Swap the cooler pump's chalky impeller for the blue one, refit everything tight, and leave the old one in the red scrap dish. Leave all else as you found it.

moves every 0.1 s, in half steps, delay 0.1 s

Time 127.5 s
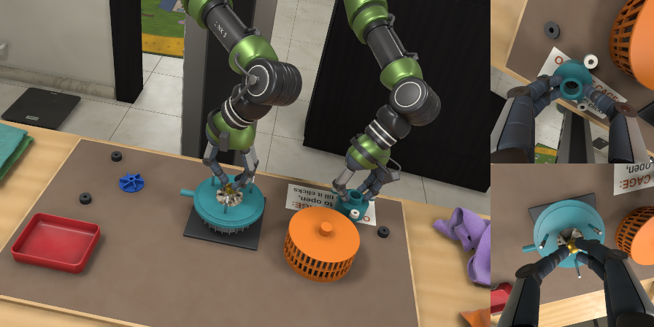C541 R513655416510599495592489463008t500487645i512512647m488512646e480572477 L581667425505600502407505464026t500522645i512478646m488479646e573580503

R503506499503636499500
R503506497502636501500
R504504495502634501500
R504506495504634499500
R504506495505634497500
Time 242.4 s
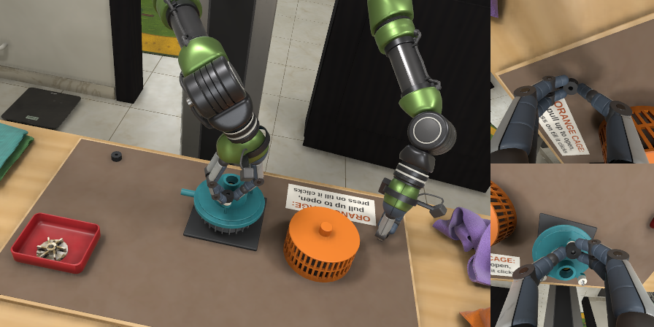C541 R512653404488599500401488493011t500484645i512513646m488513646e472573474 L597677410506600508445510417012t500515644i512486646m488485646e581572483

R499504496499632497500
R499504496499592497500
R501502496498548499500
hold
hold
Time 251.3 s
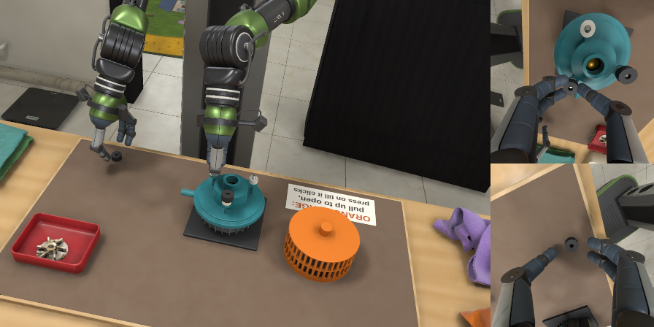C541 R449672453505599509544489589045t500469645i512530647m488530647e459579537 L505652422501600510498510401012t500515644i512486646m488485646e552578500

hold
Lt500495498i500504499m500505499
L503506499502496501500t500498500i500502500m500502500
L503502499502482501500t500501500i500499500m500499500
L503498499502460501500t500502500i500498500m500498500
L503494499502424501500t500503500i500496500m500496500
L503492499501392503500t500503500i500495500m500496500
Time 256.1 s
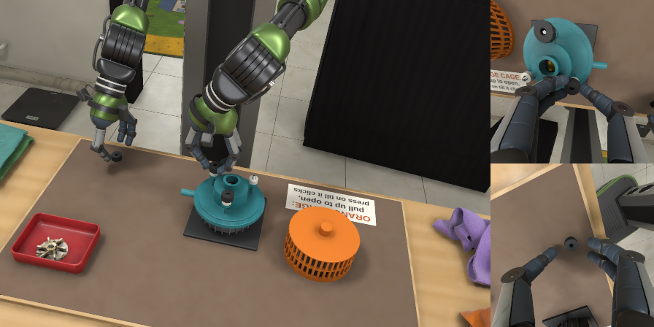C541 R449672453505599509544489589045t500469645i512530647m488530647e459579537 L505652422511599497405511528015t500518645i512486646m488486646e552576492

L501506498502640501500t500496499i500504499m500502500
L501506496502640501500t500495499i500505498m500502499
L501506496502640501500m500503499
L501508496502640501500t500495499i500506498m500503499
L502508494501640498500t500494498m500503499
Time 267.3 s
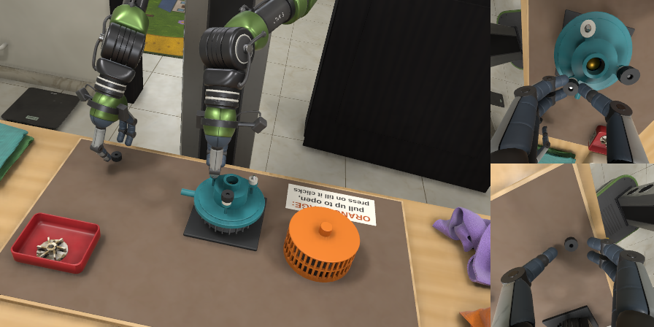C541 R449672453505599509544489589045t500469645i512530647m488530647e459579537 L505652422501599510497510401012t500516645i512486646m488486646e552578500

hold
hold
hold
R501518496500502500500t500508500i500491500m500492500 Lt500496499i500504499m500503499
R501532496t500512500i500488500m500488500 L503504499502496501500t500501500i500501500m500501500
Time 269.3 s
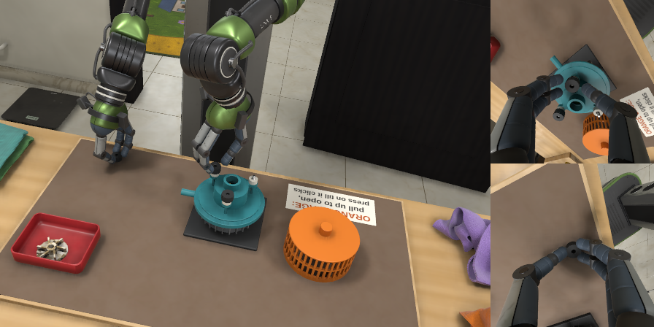C541 R449677453505599509545490589013t500485645i512514646m488514646e459580535 L506650423488599489574517565027t500523645i512478646m488478647e543570483

L497504497502364501500
L497506495504364501500
L497506495506364502500
L497506495505362504500
L497506495505362504500
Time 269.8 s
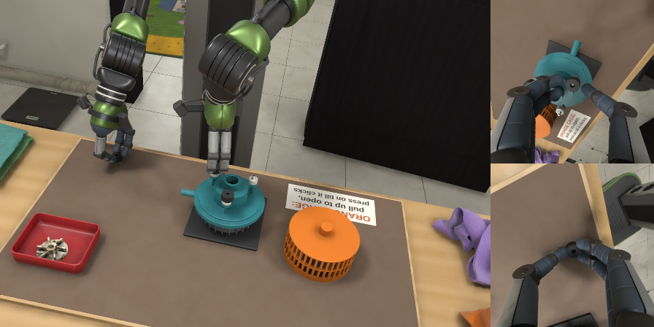C541 R449677453505599509545490589013t500485645i512514646m488514646e459580535 L505650423503599484479516596027t500523645i512478646m488478647e546571483

L498506493504364506500
L500506494504364506500
L500508494503364505500
L500514494501364504500
L500518494499364502500
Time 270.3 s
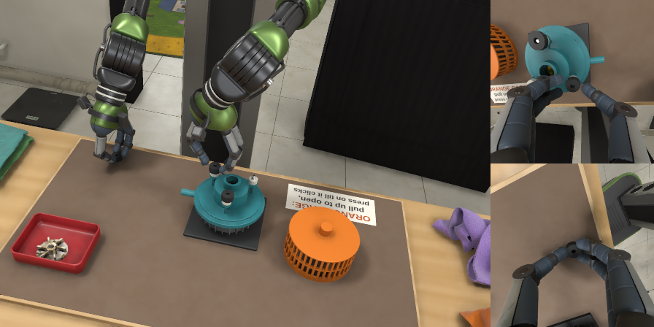C541 R449677453505599509545490589013t500485645i512514646m488514646e459580535 L505650422511599497405512528027t500523645i512478646m488478647e552575491

L499518496499372502500
L497514495497412501500
L497510495497456501500
hold
hold
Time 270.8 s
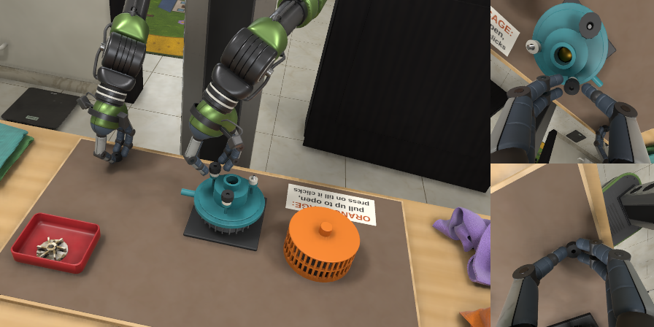C541 R449677453505599509545490589013t500485645i512514646m488514646e459580535 L505652422509599505414511450027t500523645i512478646m488478647e554578498

hold
Lt500497500i500504500m500504500
Lt500489500i500511500m500511500
Lt500496499i500503499m500503499
L501506496502502501500t500499500i500502500m500503500
L501506496502504501500t500499500i500501500m500501500
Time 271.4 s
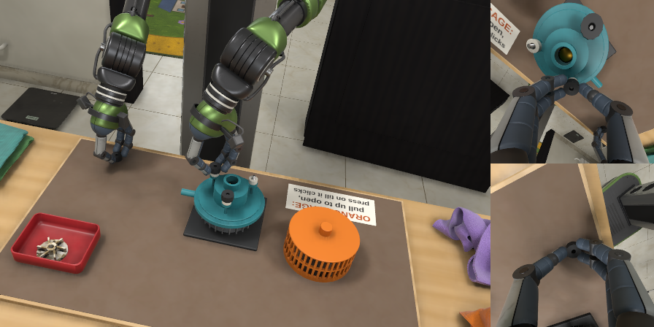C541 R449677453505599509545490589013t500485645i512514646m488514646e459580535 L505652422509599505414511449015t500517645i512485647m488484647e554578498

L501504496500506500500t500492498i500506499m500507499
L501504498500516500500t500486495i500511497m500511496
L501506498500530500500t500484493i500512496m500513495
L501506498500558500500
L501504498500586500500t500484494
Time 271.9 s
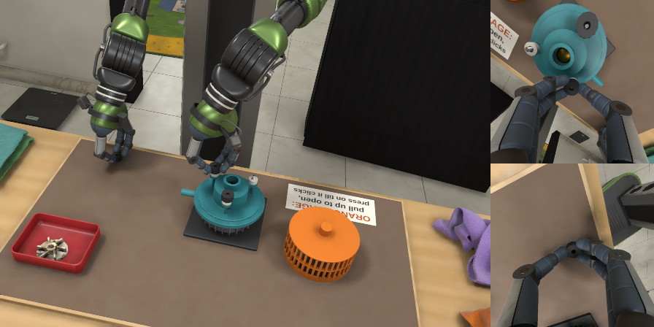C541 R449677453505599509545490589012t500485645i512514646m488514646e459580535 L505653422510599504410511458012t500516645i512487646m488487646e554578498

L502504501502612501500t500486494i500509496m500510496
L502506501502628501500t500485494i500510496m500511496
L503506499502636501500
L503506499502640501500
L503506499503642499500
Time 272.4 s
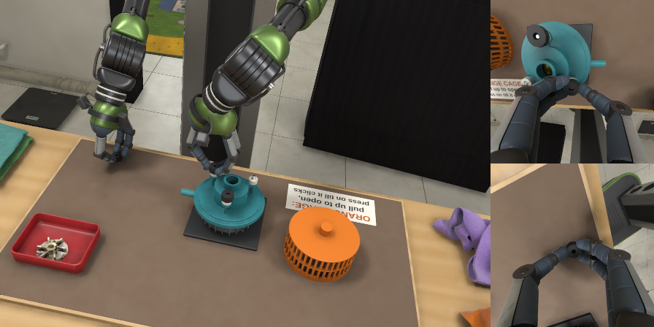C541 R449677453505599509545490589012t500485645i512514646m488514646e459580535 L505653422510599495408511538011t500516645i512487646m488487646e551574489

L503506497503642499500
L503506497503640499500
L504506495503640499500
Ri500493497m500494498 L504508495501640498500
L504508493501640498500t500489496i500507497m500507497
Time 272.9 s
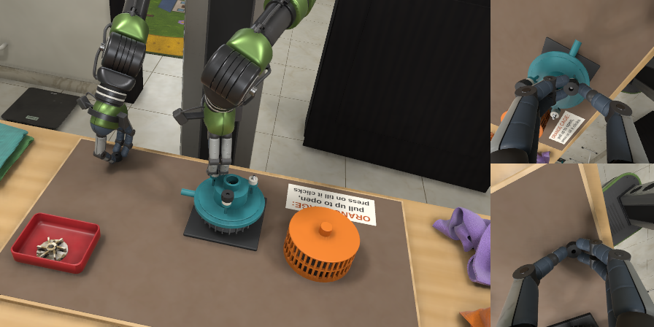C541 R449677453505599509545490589012t500485645i512514646m488514646e459580535 L505653423501599489492511599011t500516645i512487646m488487646e544568479

L504506493501640498500t500488495i500508497m500508497
L502506492501640498500t500490496i500507497m500507497
L502506492501640498500t500488496i500509497m500509497
L502506492501640498500t500490496i500508497m500508497
L502506492501640498500t500489496
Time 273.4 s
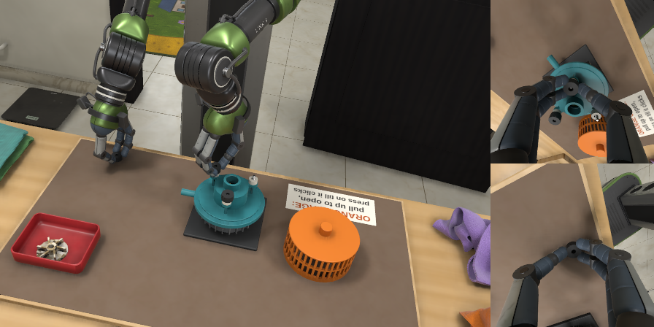C541 R449677453505599509545490589012t500485645i512514646m488514646e459580535 L506653423490599494584512553012t500516645i512486646m488487646e540567480

L500506494501640498500t500488495i500510496m500510496
L500506494501642498500t500486495i500511496m500511496
L500506494500642500500t500485494i500512495
L499506496498642499500
L499506496498640499500
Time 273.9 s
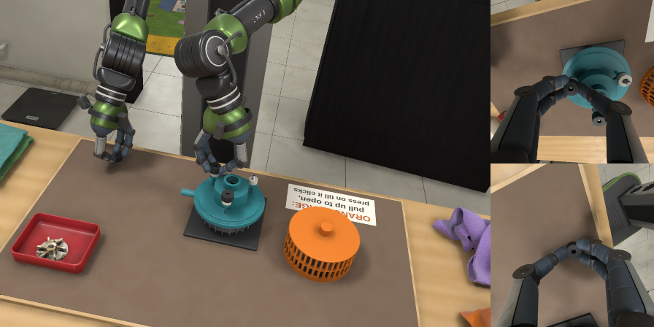C541 R449677453505599509545490589012t500485645i512514646m488514646e459580535 L506653422490599506586511450012t500515645i512486646m488487646e544573491

L499506497498640499500
L499504497500632500500
L499502497499592502500
L501502498499546502500
hold
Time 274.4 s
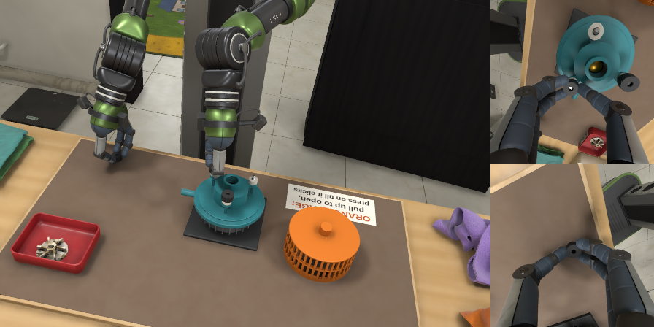C541 R449677453505599509545490589012t500485645i512514646m488514646e459580535 L505653422500599511505511401012t500515645i512486646m488487646e551578499

hold
L503502499502502501500
hold
hold
hold
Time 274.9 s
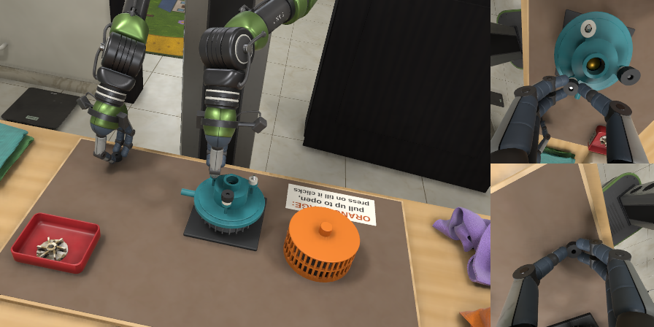C541 R449677453505599509545490589012t500485645i512514646m488514646e459580535 L505653422501599510498510401012t500515645i512487646m488487646e552578500

R502496501 Lt500493497i500506498m500506498
R502482501 Lt500501500i500501500m500501500
R505460497 Lt500502500i500498500m500499500
R514446494502498501500 L501500496t500502500i500497500m500497500
R544438481502494501500 L503490497t500503500i500496500m500496500
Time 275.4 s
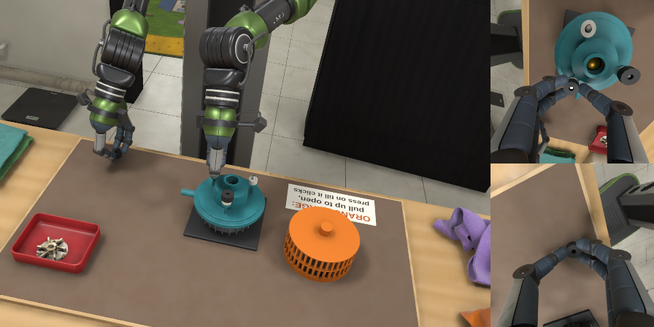C541 R449674453505599509545490589012t500485645i512514646m488514646e459579536 L505652422501599510498510401015t500518645i512485646m488486647e552578500

R574436465500490500500 L508478496t500508500i500492500m500490499
R598434452500486500500 L534472492502492501500t500511500i500489500m500486499
R610434447500484500500 L567474488502486501500i500490500m500489499
R615434444501484498500 L606482484502478501500m500494500
R616434445501484498500 L633488478502474501500m500499500
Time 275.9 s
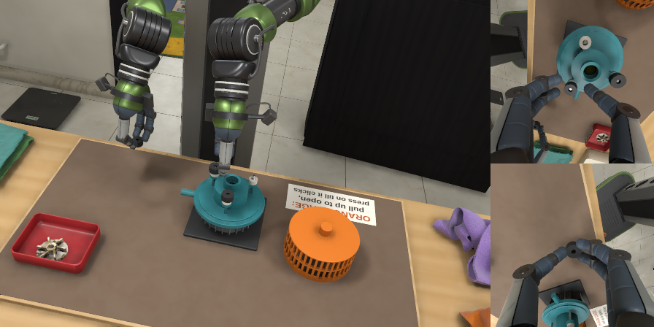C541 R465659446503599509538490592012t500485645i512514646m488514646e453580534 L511647421500599510501510401037t500528645i512475646m488473646e554579502

R618438446501486498500 L648494476502470501500
R623444445502486501500 L651496475500470500500
R626458442502488501500 L652496478501470498500
R628472441501488498500 L651496475501470498500
R629486439501490498500 L651496475503470499500
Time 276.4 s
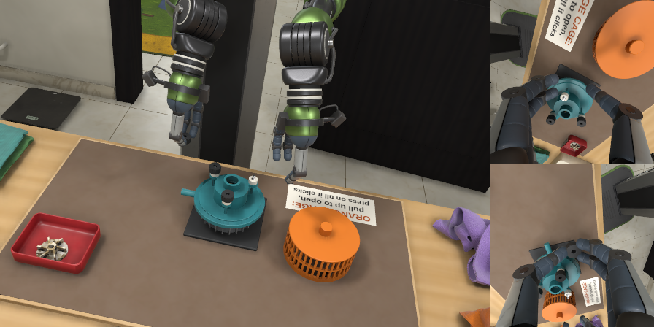C541 R492645434502599510527490596012t500485645i512514646m488514646e455582516 L543644416497599511523511403041t500530645i512472646m488471646e563581506

R629496439501492498500 L648498476503470499500
R619500444 L638498477501472498500
R602502451500496500500 L622498480501476498500
R572502464500496500500 L589498485501482498500
R545502477 L558500489501488498500
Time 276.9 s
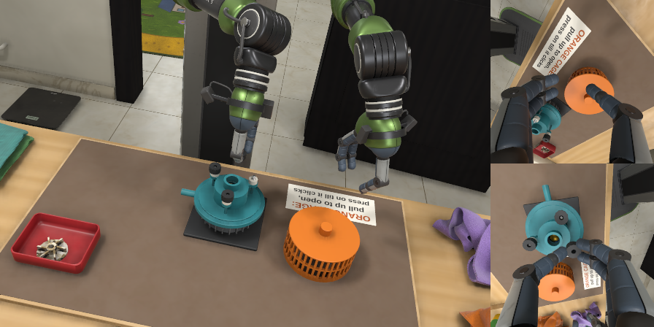C541 R519642421502599510522489597012t500485645i512514646m488514646e470580496 L575642412494599511544512411041t500530645i512472646m488471646e568580503

R523502488 L527502494
R509504492
R504504495
hold
L500506494
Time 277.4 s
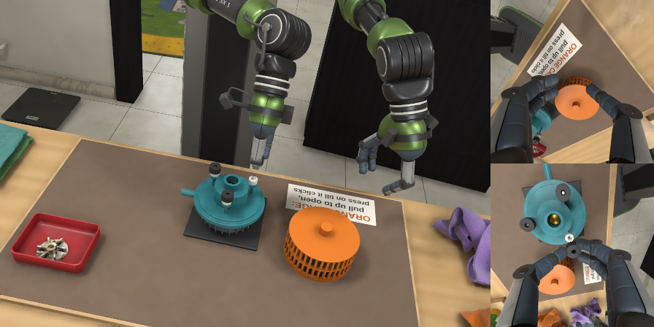C541 R525642419502599510520490597012t500485645i512514646m488514646e474579492 L582641411494599511549512414041t500530645i512472646m488471646e569580502

hold
hold
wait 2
L499504497
R499504496
R497506495
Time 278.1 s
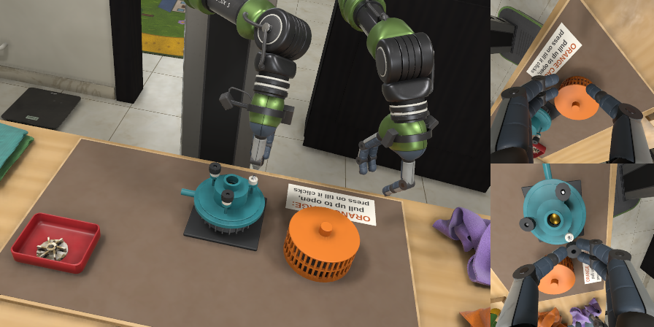C541 R525642419502599510520490597012t500485645i512514646m488514646e474579492 L582641411494599511549512413041t500530645i512472646m488471646e569580501

hold
hold
hold
R499520496 L497506495500490500500t500502500i500498500m500498500
R497536495 L496506492500476500500
R497546495 L492508491500452500500
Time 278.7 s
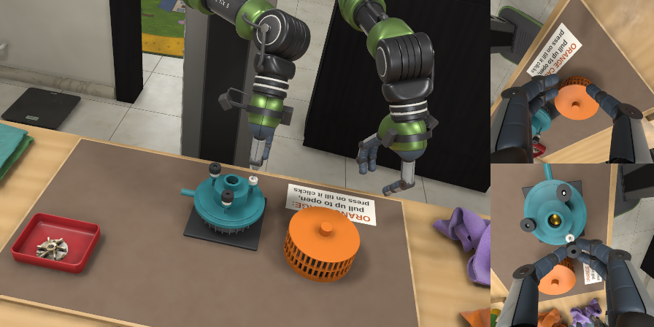C541 R525643418502599510520490597012t500485645i512514646m488514646e474579492 L582642411494599511550512414041t500530645i512472646m488471646e569580501

R497544495 L489510488502430501500
R499536496 L484512484501406503500
R499528496 L482514484503390505500
R501522496 L481514481502380507500
R501516496500506500500 L480514483503378509500
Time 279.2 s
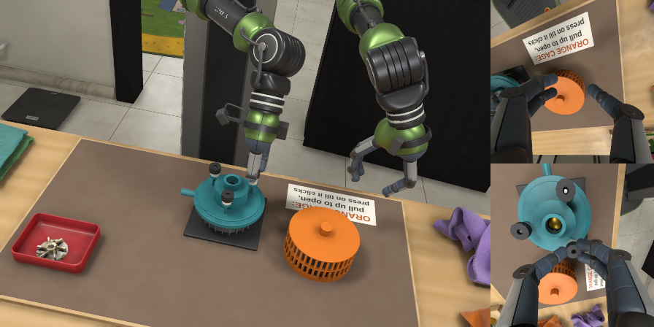C541 R524650418502599510520489597012t500485645i512514646m488514646e475578491 L580643409487599506588514455045t500532645i512470646m488470646e568578495

R499512497500532500500 L482514484500378513500
R497508497500566500500i500494498m500492497 L482514484500378515500
R496508499500600500500 L482514484495376515500
R496508499500620500500 L481514481494376513500
R498508499500630500500 L478514483493378508500
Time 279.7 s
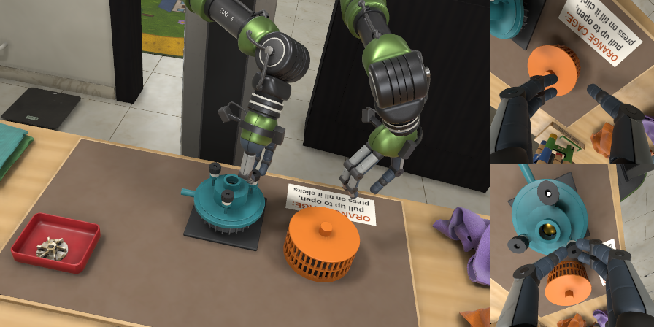C541 R524652418506599509551489585012t500485645i512514646m488515646e477577489 L575645406479597488586524545045t500532645i512470646m488470646e569574485

R498508499502634501500 L478514483494378506500
R498508499502634501500 L476514482495378503500
R500508500502634501500 L478514483497378501500
R501510498502634501500 L479514481502378501500
R503510499502634501500 L480514479508378502500
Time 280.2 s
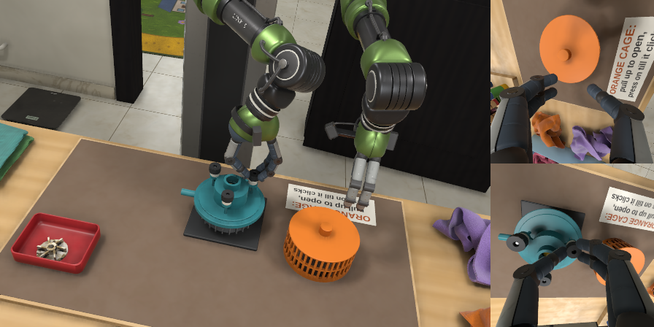C541 R524652419512599499599488501012t500485645i512514646m488515646e484573480 L570647403497595469512531594045t500532645i512470646m488470646e568573483

R503510497504634501500 L478516478513378506500
R503510497504634501500 L478516476516378509500
R504510495503634499500 L480516477516378516500
R504510495503634499500 L481516475513376519500
R504508495503636499500 L482516477509376518500
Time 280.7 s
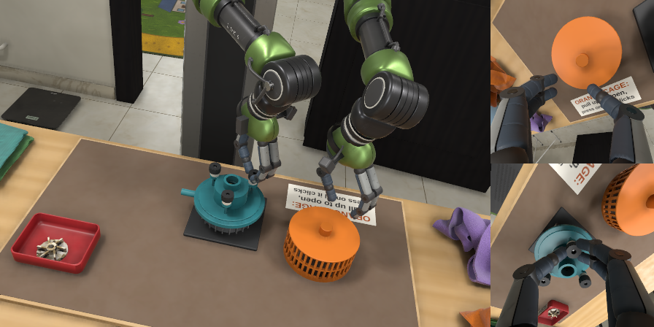C541 R524652419506599490552488415012t500485645i512514646m488514645e484569473 L566649400516598485428521566045t500532645i512470646m488470646e568569475

R504508495503636499500 L482516477505378516500
R504508493503636499500 L481516481501378515500
R502508492501634498500 L481516481500380515500
R502508492501634498500 L480516483496390513500
R502508492501634498500 L484518484495406509500
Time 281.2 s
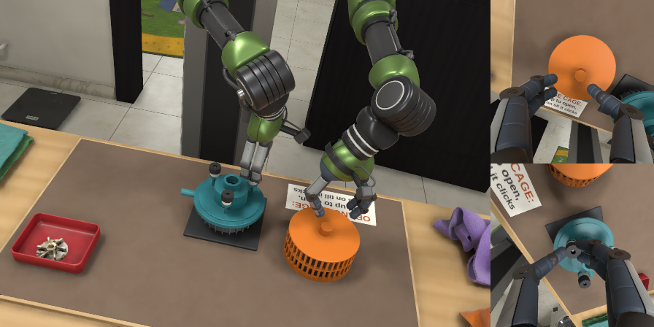C541 R525652419494599490453489412012t500484645i512513645m488514645e478573477 L562651397509600502403509479045t500532645i512470646m488470646e570570477

R501508492501634498500 L487520487496436505500
R501508492501634498500 L493522489497462503500
R501508492499636497500i500496499m500494498 L497520491
R499508491499634497500 L498518493500494500500
R499508491498632499500
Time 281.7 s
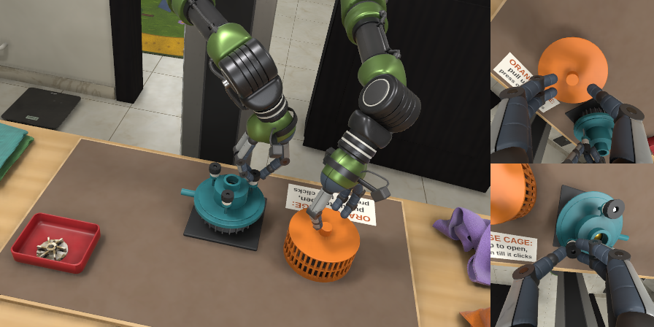C541 R525652419488599500401488495012t500484645i512513645m488514645e472577486 L560654395503600502423503436045t500532645i512470646m488470646e569573483

R499508491498624499500 L499508496500498500500
R498508493499588497500
R500508494499546497500 L500508494500500500500
R499508496498516499500
hold
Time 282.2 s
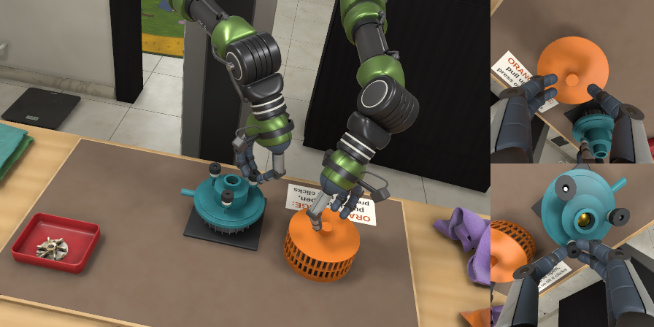C541 R525652418493599507427489567012t500485645i512514646m488515646e471579492 L559654395502600502424503435045t500532645i512470646m488470646e569573483

hold
hold
Rt500504499i500497499m500496499
R499508496500496500500t500501500i500499500m500499500
R499504496502482501500t500499500i500501500m500501500
R499500497502460501500t500497500i500503500m500503500
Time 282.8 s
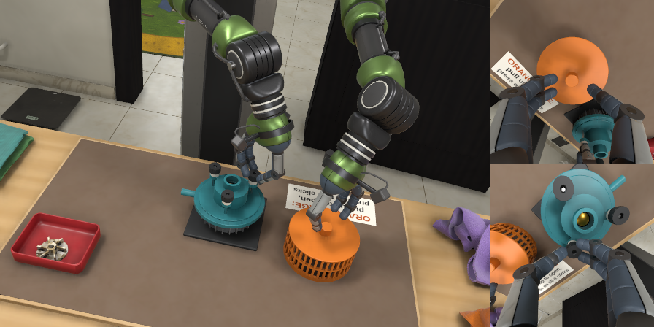C541 R525652418492599507428490568013t500485645i512514646m488515646e471579493 L560654395503600502424503435045t500532645i512470646m488470646e569573483

R499496497501424503500t500496500i500504500m500504500
R501492498499392502500t500496500i500504500m500504500
R503494499500372500500 L499506496
R503498499502364501500t500498500
R502502501501362503500i500502500
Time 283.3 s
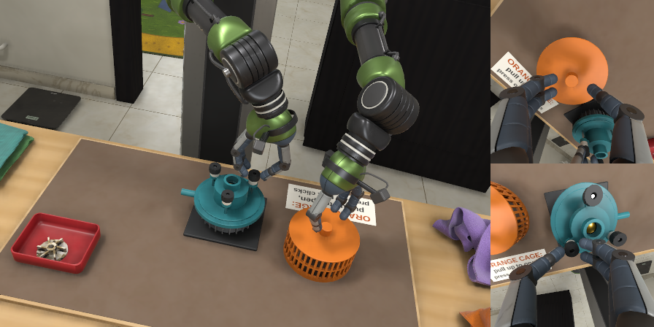C541 R525650419488599501402488515022t500480645i512519646m488520646e471578489 L559654395503600502424503435045t500532645i512470646m488470646e569573483

R503504499499364504500m500501500
R503506499496364505500t500499500i500502500
R501506498494364506500t500499500m500501500
R498506499494364504500
R498504499494364504500
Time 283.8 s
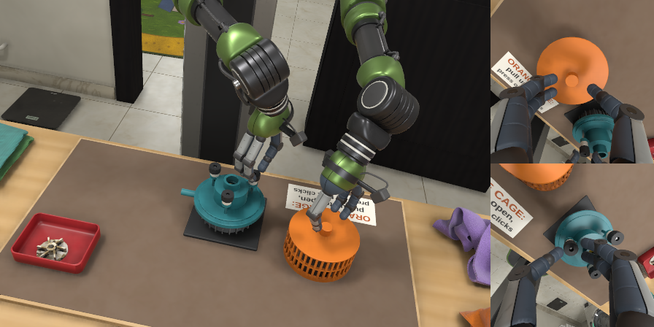C541 R525650419491599486440483422026t500478645i512521646m488521646e477575481 L560654395503600502424503435045t500532645i512470646m488470646e569573483

R496506499495364503500t500499500m500501500
R497504495496364501500
R497506495498364499500
R498504493500364500500
R498506493501364503500
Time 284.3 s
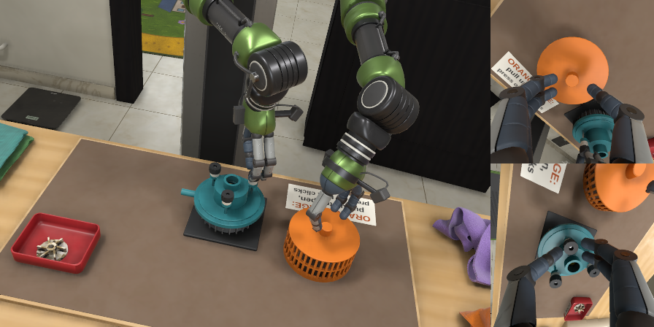C541 R524650419509598480539479410028t500477645i512521646m488522646e480574479 L560654395503600502424503435045t500532645i512470646m488470646e569573483

R500504494501362504500
R500506494502362507500
R500506494501364509500
R502506494499364510500
R502506494498364512500
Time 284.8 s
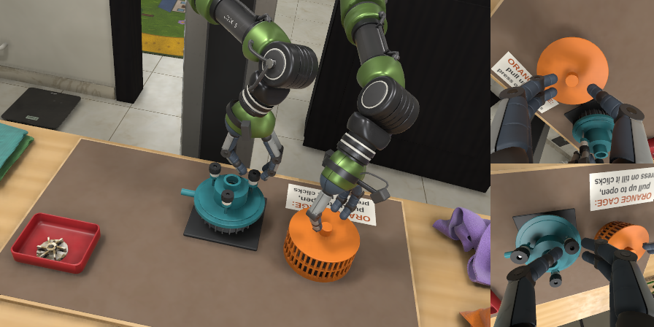C541 R524650419519598498598481491028t500477645i512521646m488522646e481574481 L560654395503600502424503435045t500532645i512470646m488470646e569573483

R502508494497364510500
R504512495496364507500
R504516495494364504500
R501518496495370503500
R501516496496410501500
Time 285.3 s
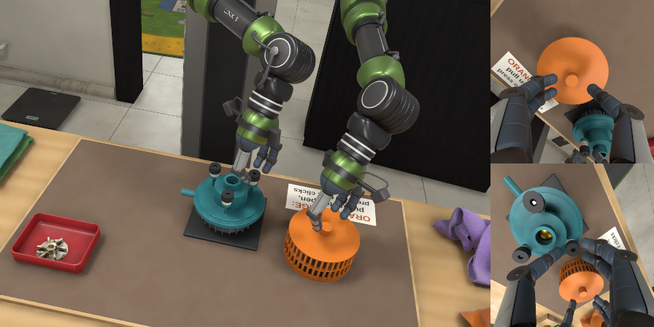C541 R525651418507599510556488582028t500477645i512522646m488522646e478577488 L560654395503600502424503435045t500532645i512470646m488470646e569573483

R499510496
hold
R501506496500498500500
hold
hold
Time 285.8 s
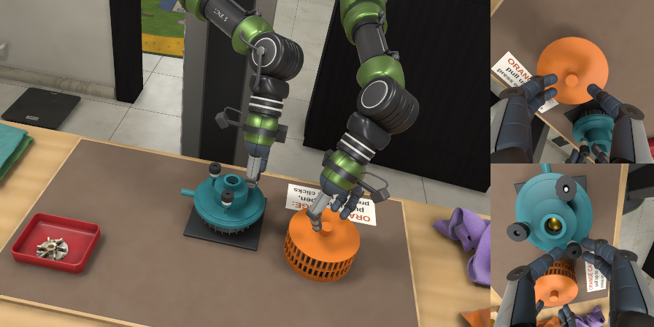C541 R524652418502599510520490597028t500477645i512522646m488522646e475578491 L559654395503600502424503435045t500532645i512470646m488470646e569573483

Rt500503500i500497500m500497500
R501504498t500511500i500489500m500489500
R501504498500502500500t500502500i500498500m500499500
Rt500501500i500498500m500499500
R499506497500502500500t500501500i500499500m500499500
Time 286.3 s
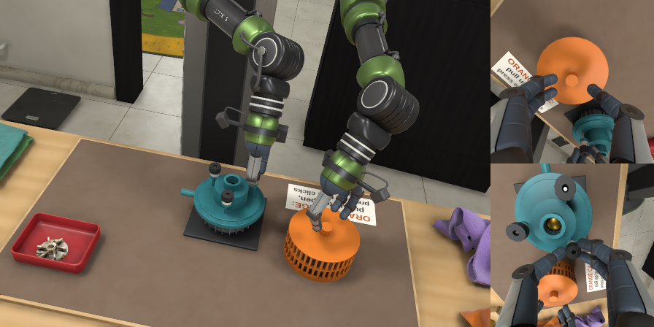C541 R525652418502599510520490597018t500482645i512517647m488517646e475578491 L559654395503600502424503435045t500532645i512470646m488470646e569573483

R499506496500506500500t500506498i500495499m500495499
R501506496500516500500t500510497i500493498m500492498
R501504496500532500500t500510496i500492497m500492497
R501504498501558498500t500509497
R501504498501584498500i500494498m500493498
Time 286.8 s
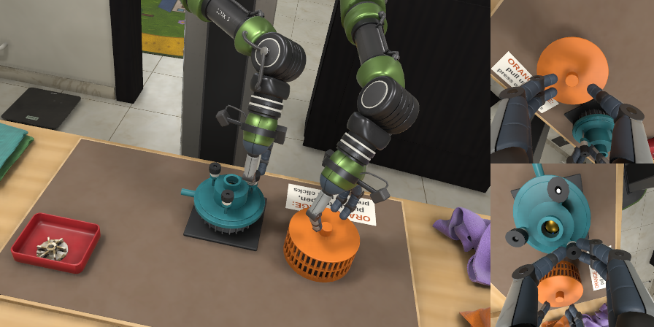C541 R524652418503599510533490594014t500484645i512514646m488516646e475578491 L559654395503600502424503435045t500532645i512470646m488470646e569573483

R501504498502610501500
R501504498502628501500
R501504498502636501500
R501506498502640501500
R503506497502640501500
